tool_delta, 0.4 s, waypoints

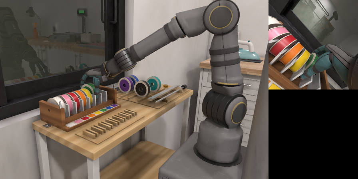R -169 262 813, -29 93 21, -76 -36 54, 70, tips 13 -4 105, 18 78 106, 4 79 105. Base. Camera 322, 1 30 95, 100 -2 0

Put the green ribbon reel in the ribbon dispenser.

R499494512500500500485t501515502i500490501m500494500 B500500500
